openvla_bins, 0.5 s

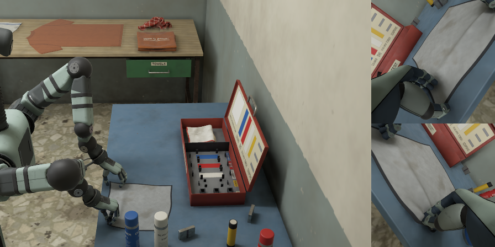R -273 344 1580, -2 85 52, 97 -11 22, 0, tips 13 32 106, 17 40 105, 3 43 106, -11 38 102. L -286 242 1746, -3 86 52, -99 -7 7, 40, tips 12 -13 105, 18 -66 105, 3 -66 106, -10 -66 102. Base. Camera 1132, 3 -86 -52

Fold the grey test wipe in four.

128 128 128 128 128 128 0 128 128 128 128 128 128 128 128 128 128 128 128 128 129 129 128 128 128 128 128 128 128 128 128 128 129 128 127 128 128 128 128 128 128
